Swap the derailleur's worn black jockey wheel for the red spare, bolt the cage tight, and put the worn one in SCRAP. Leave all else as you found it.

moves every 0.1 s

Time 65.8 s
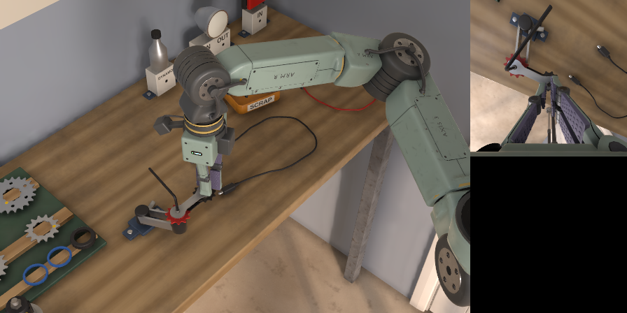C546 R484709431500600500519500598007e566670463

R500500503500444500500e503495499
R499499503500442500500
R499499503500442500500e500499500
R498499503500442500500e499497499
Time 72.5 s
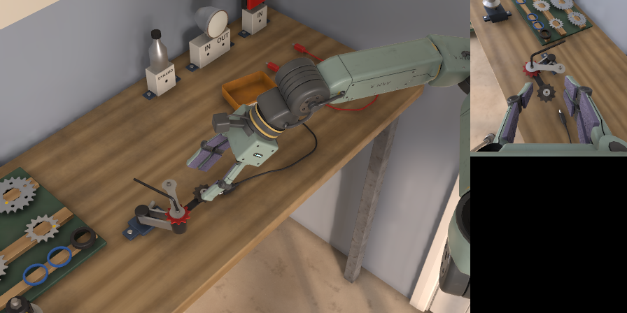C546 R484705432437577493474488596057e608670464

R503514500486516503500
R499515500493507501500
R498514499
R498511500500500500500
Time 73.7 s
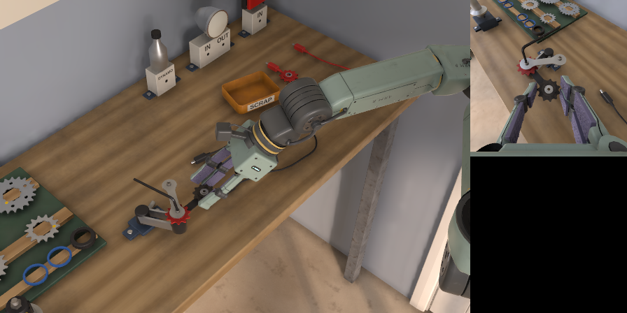C546 R484713432434575493489500599042e610674464

hold
hold
R500498500
R500495500
R500491500
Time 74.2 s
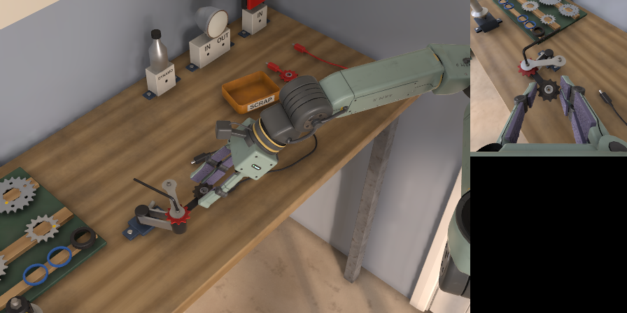C546 R484712432434574493489500599042e610673464

R500487502
R502481510499504498500
R506479520498508497500
R510484534498513495500
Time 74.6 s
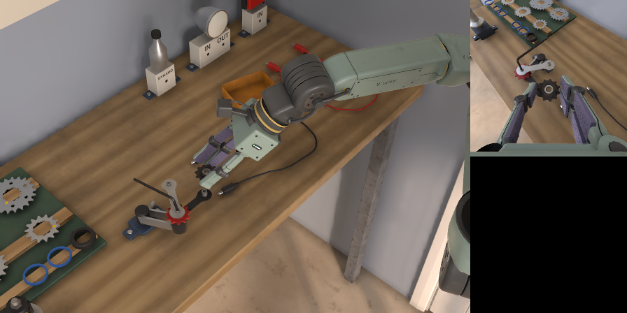C546 R486704438436576497497502600042e611670463

R512492545498517493500
R514497552498520493500e507492495
R514500553499521494500e505501499
R515500554500522495500e504496497
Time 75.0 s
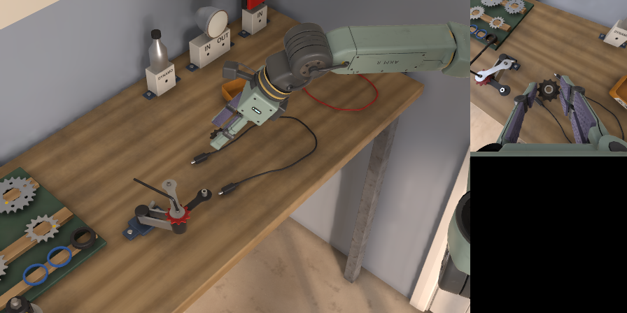C546 R492702460445582512527504596042e614667461

R514500552500522496500e502499499
R514500551501522497500e500503501
R514500552501523498500e499499500
R515500553502523499500
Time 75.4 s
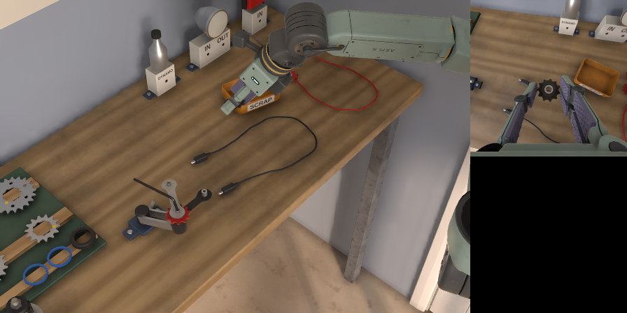C546 R498702483455584530558502582042e615667461

R515501553503522500500e498500501
R514505550503521501500e496511505
R512512547504520501500e496511505
R511523540504517502500e498510504
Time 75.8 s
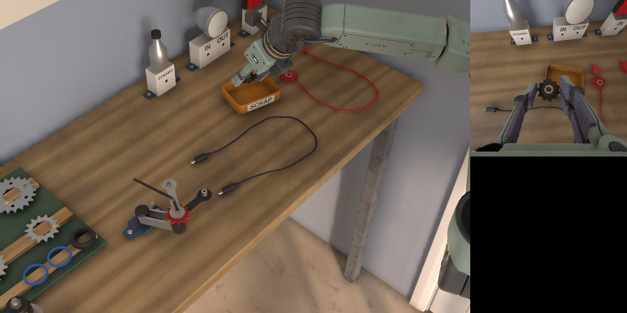C546 R504705502465583544578500563042e614669462

R510532534504514502500e500511504
R506529524503510502500
R503521515502506501500
R502511507501503501500
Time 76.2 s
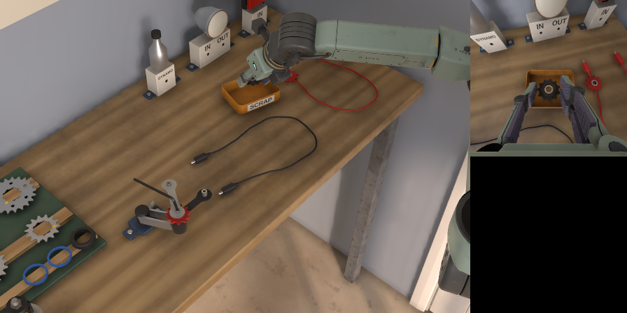C546 R507716514471580552587500549042e613673464

hold
hold
R499500499
hold
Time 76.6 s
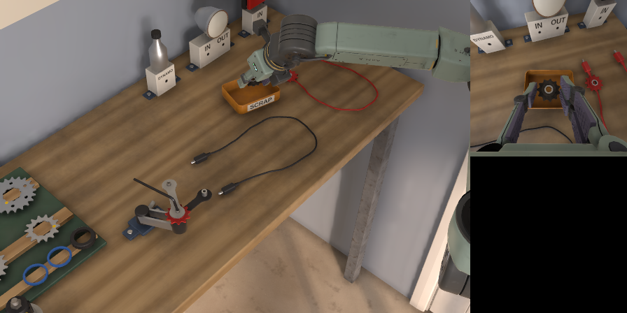C546 R507717514471580553587500549042e614674464

hold
R499502502496500497500
R498505504491500495500
R497508505486500492500
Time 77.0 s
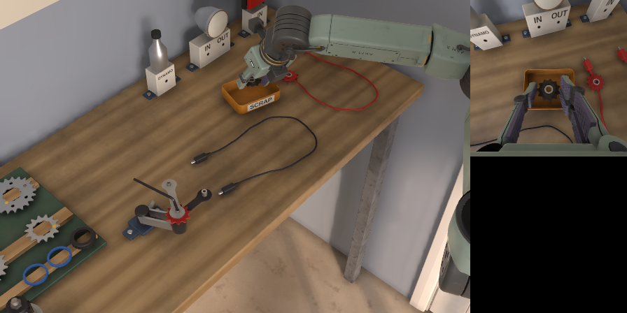C546 R507719516475586545587500549042e610674464

R498511506484499491500
R498514504486499492500
R499516502491500495500
R499513500496500497500
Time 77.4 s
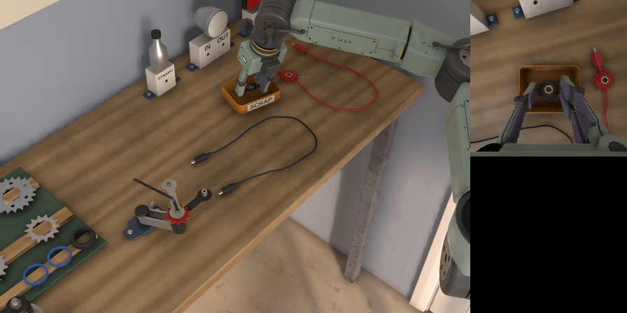C546 R506725517484595528587500549042e600676467

R500508500498500498510
R500504500
hold
hold
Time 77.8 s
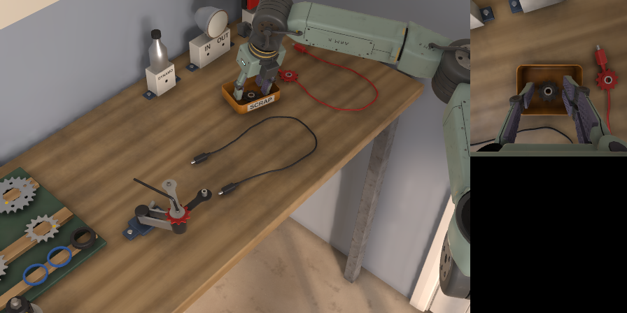C546 R506726517485595527587500549052e599677467

hold
hold
R500494500500500500508
R500487501
R503478502499500500500
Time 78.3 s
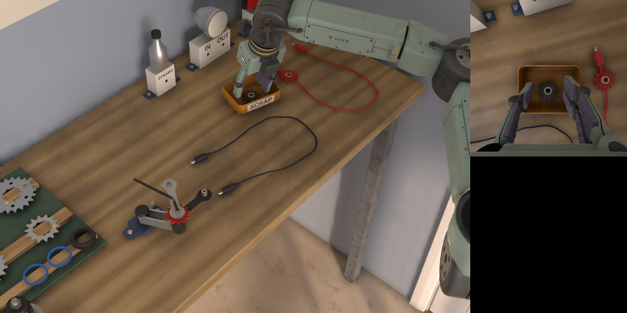C546 R506725517485595527587500549054e599676467

R508470505497499498500
R516465511495498496500
R523466516493496495500
R530480520491495494500
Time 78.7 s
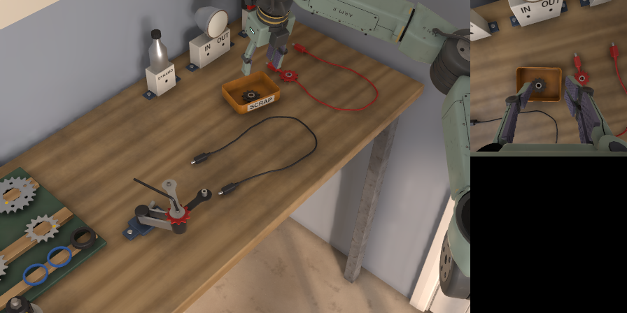C546 R513710521489597520585499552060e596670466

R535496523489495493500
R533516522489496493500
R527529519491496494500
R520528514494497495500
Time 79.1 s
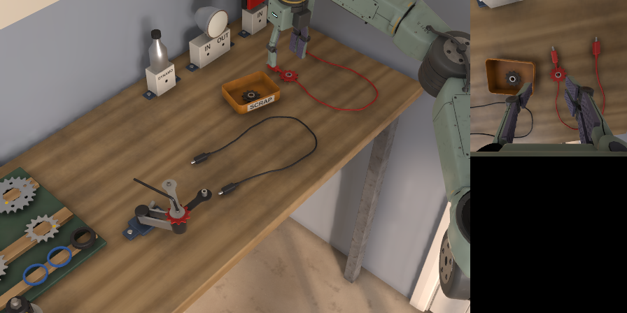C546 R526714531497600503581500558060e591673467

R513521508497498497500
R507510504499499498500
hold
R500500500
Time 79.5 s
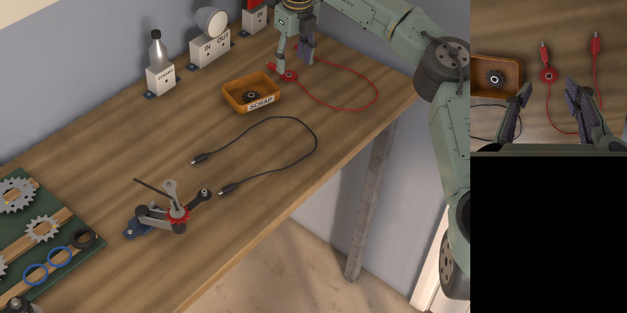C546 R530720533500600500580500560060e590676468

hold
R500501500
R498504502
R497509503
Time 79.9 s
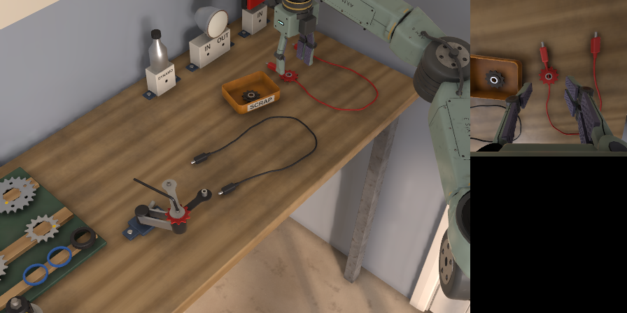C546 R530720533500600500580500560060e590676468

R496513504
R497516505
R498515503
R499512501
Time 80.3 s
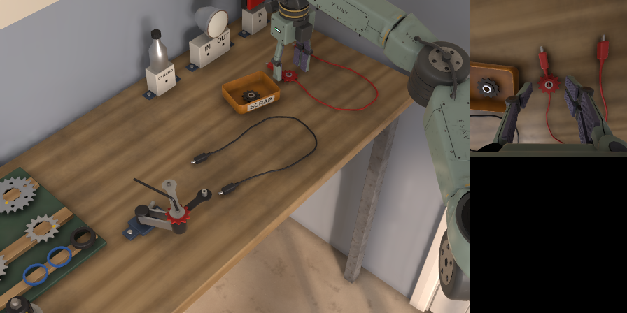C546 R529727535500600500580500560060e588679468

R500508501
R500505500
R500503500
hold
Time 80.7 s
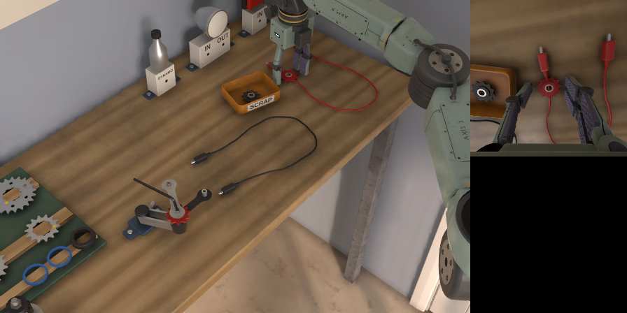C546 R529729535500600500580500560060e589680469

hold
R500500500500500500472
hold
hold
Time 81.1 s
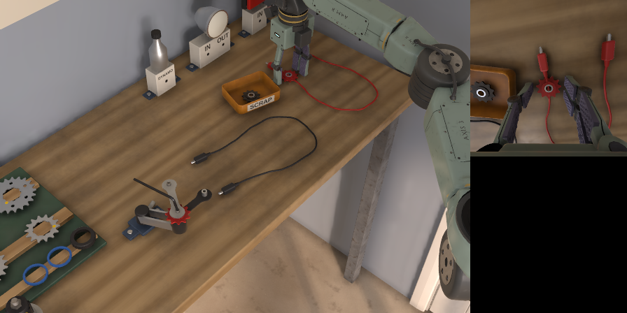C546 R529729535500600500580500560056e589681469

hold
R500500500
hold
hold
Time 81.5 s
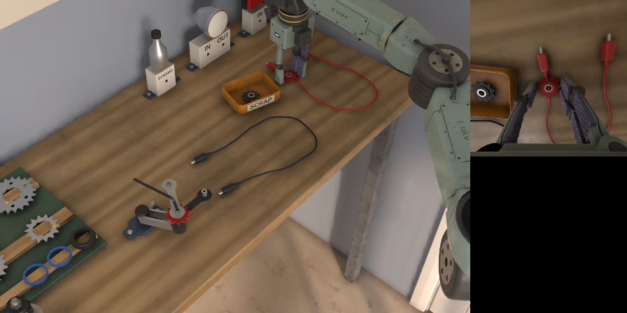C546 R529729535500600500580500560042e589680469

hold
hold
hold
R500496500
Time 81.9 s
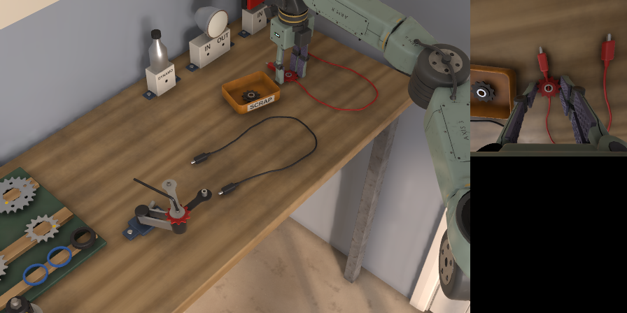C546 R529729535500600500580500560042e589680469

R500492500
R500486500
R500483500
R500485500
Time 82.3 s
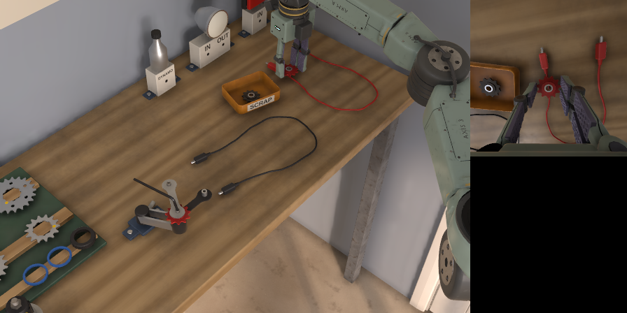C546 R529724535500600500580500560042e588678468

R500490500
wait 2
R500500500
hold
R500499500
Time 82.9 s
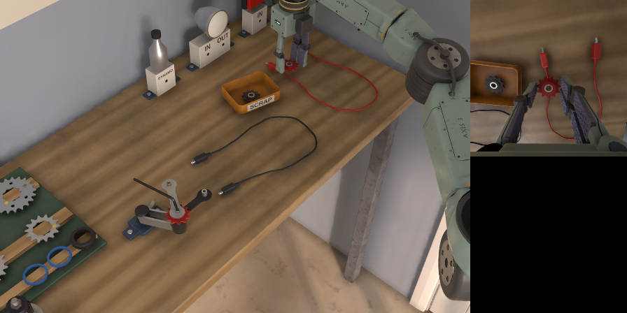C546 R529721535500600500580500560042e587677468

R500494500
R499486499
R497475493502497502500
R495468486505493504500
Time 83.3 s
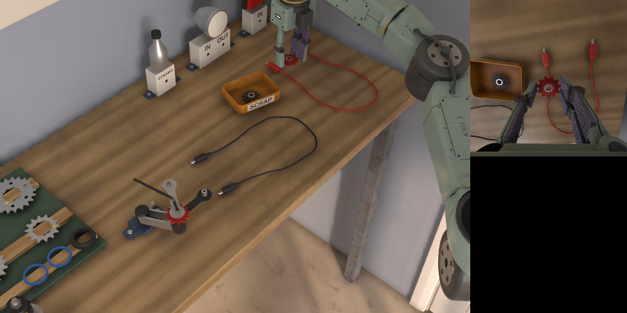C546 R528715534499600501579500561042e587674467

R492471476509488506500
R487479467512483508500
R484488460515480508500
R483496455517478508500e548504491
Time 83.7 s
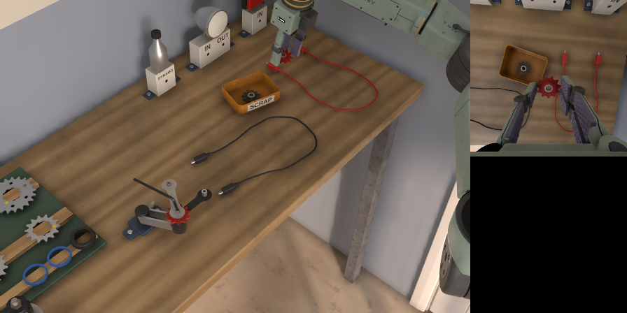C546 R524706523489598516566495575042e606668464

R482500452520477508500
R479501448523475507500
R478501446524476505500
R478502446523477501500
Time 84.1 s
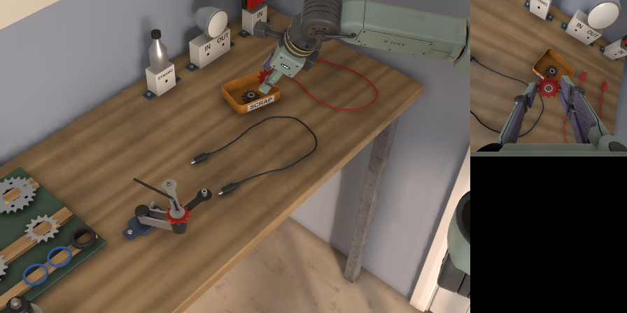C546 R514706498467584542535469589042e622670459

R477502446520477496500
R477501447514477491500
R476500447507477486500e470497510
R476500449501478481500e456499514
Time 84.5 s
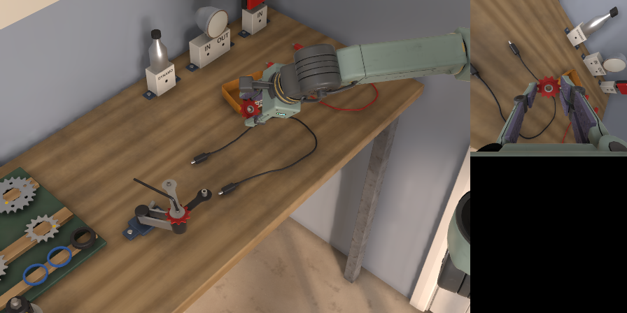C546 R506706478461578549504448585042e617666460

R475500450496477477500e443502515
R475499450492476476500e438500511
R475500450488476476500e437496505
R475499451487475478500
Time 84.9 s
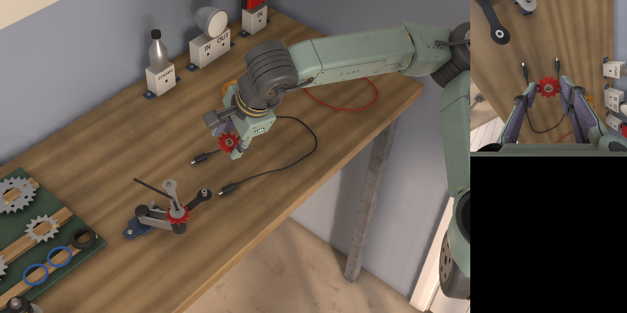C546 R493706453478594527452465581042e591665464

R476500452486474480500
R478502456486476483500e448500493
R482504464488481487500e458501492
R490505480493489494500e477502495
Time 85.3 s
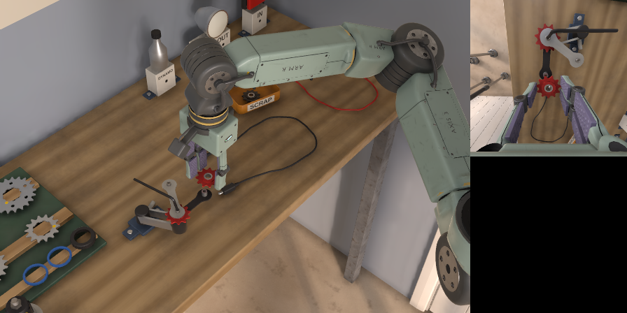C546 R484706434498600504422496562042e568664461

R495504491496495498500e490504499
hold
hold
R500500500500500500500
hold
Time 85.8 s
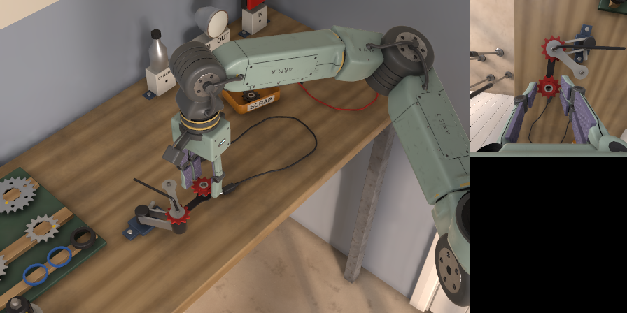C546 R483707432500600500419500558042e566666461

R500501500
R500502500
R500504500
R500504500
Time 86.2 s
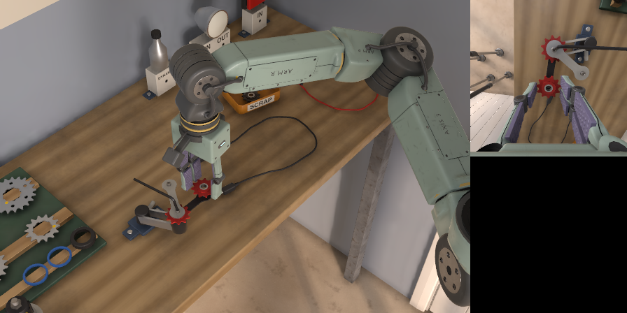C546 R483709431500600500419500558042e566666461

R500504500
R500504500
R500503500
R499501500
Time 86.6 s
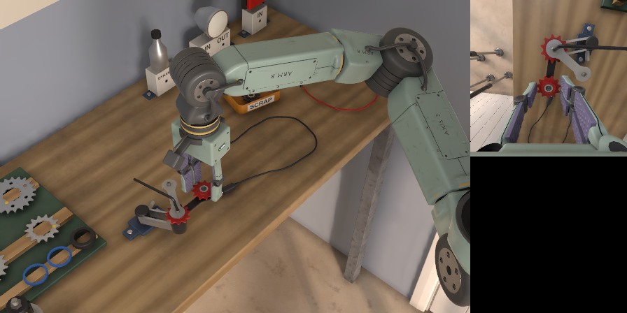C546 R483710431500600500419500558042e566667462

hold
hold
R500501499
R501501499
hold
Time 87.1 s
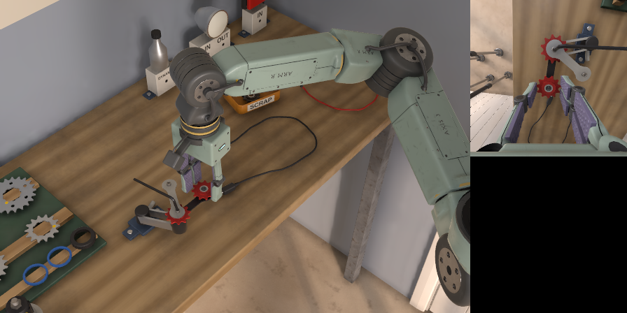C546 R483710431500600500419500558042e566667462

R501501500
R501501501
R500501501
hold
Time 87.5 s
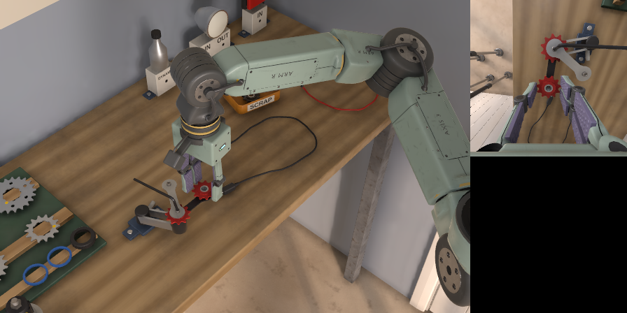C546 R483710432500600500419500558042e566667462

R499501500
hold
R500501500
hold
hold
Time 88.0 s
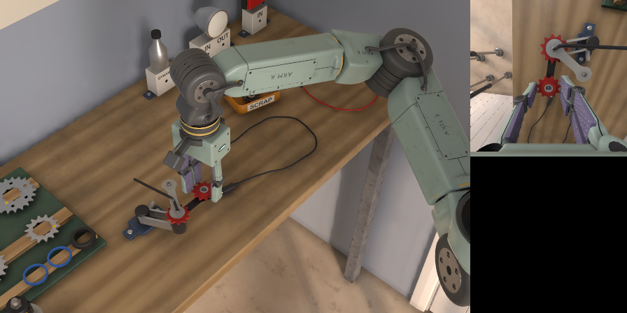C546 R483711432500600500419500558042e566667462

hold
R500501500
R500503500
R500504500
R500504500
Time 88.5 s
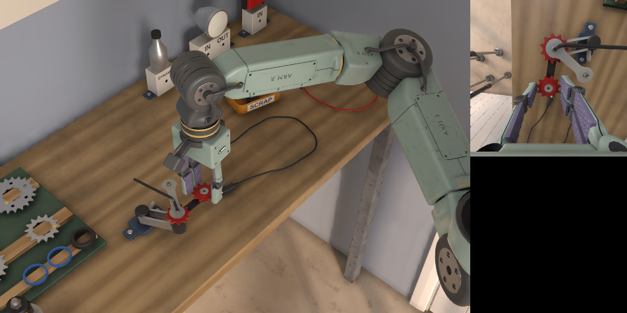C546 R483712432500600500419500558042e566667462

hold
hold
hold
R500500500500500500510
hold
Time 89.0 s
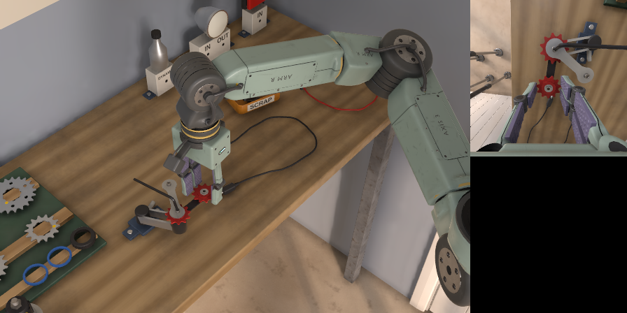C546 R483712432500600500419500558044e566668462

hold
hold
hold
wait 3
R500495500
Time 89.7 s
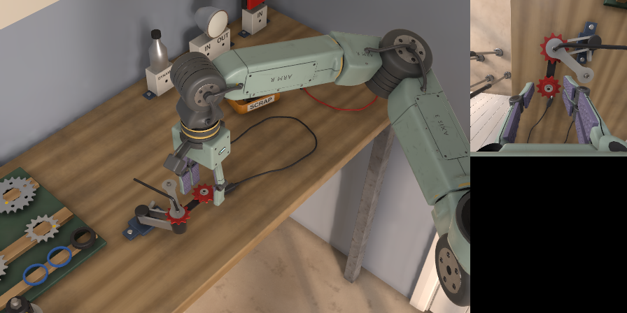C546 R483712432500600500419500558052e566668462

R500488500500498500464
R497483501500489500500
R493481502500478500500
R489484503500465500500
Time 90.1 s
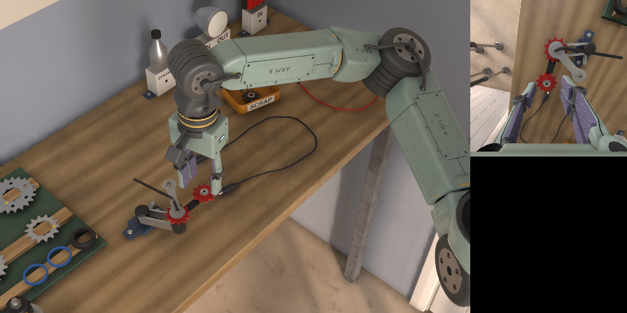C546 R481706432500600500410500544041e564666461

R486490504500454500500
R484497504500450500500e484502495
R484500503500449500500e487497494
R485499502501449500500
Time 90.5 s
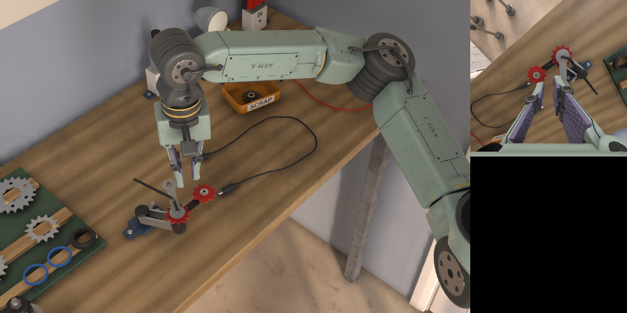C546 R475703434500600499404500473016e557667459

R485500502501448501500e486505496
R485501502500448500500e489498494
R486500502500449500500e489498494
R486501502500450501500
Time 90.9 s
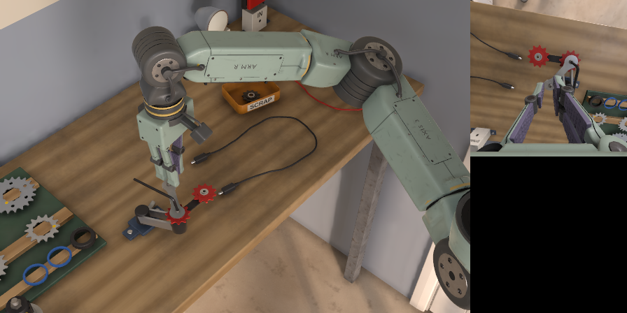C546 R468703435500600500451500413016e552668457

R487504501500452501500
R490505501500462500500
R493504500501473500500
R497503500501486500500
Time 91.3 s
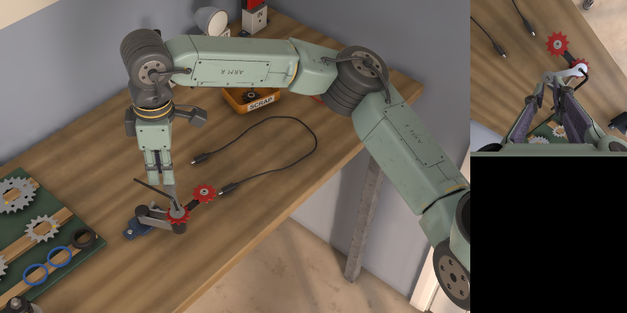C546 R464705435500600500507500400016e547672456

R499501500500496500500
hold
hold
R502502500
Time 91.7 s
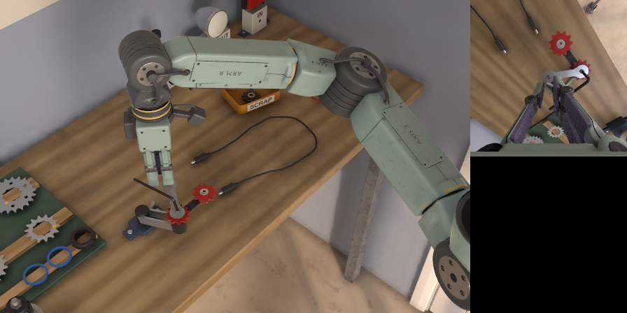C546 R463705435500600500510500401016e547672456

R503505501
R504508501
R503510500
R502509500
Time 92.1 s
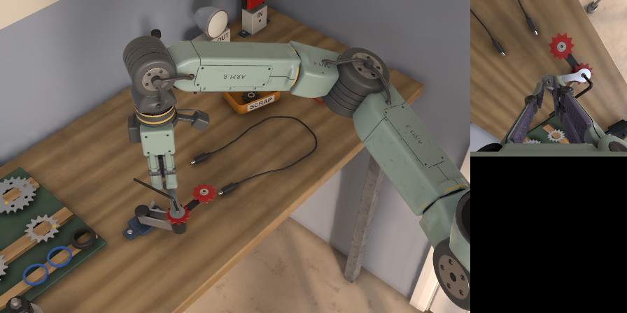C546 R465708435500600500510500401016e548674457

R501505501
R501502500
hold
R500500500
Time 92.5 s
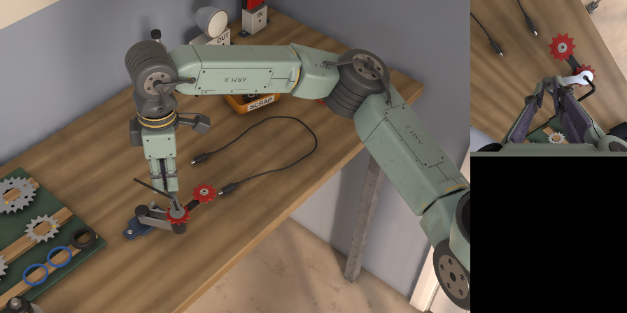C546 R465710435500600500510500401016e549674457

R500500500500500500484
hold
hold
hold
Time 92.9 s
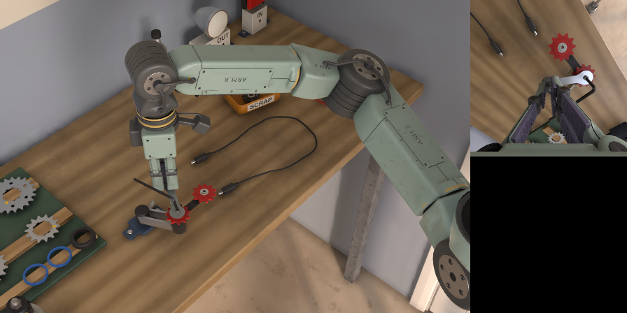C546 R465710435500600500510500401008e549674457

hold
hold
hold
hold
